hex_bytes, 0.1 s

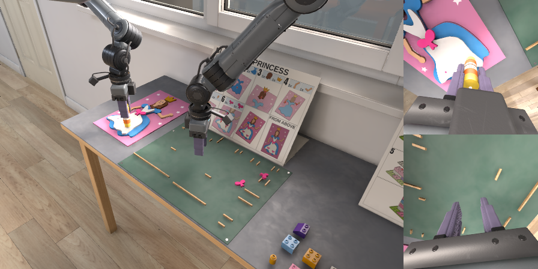R -3 615 751, 0 100 0, -20 0 -98, 38. L -274 592 923, -1 100 0, -2 0 -100, 26. Base. Camera 1391, 0 60 80, 100 0 0

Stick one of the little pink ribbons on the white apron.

90A8D57EE80880374099C800800800800800800D72800800800
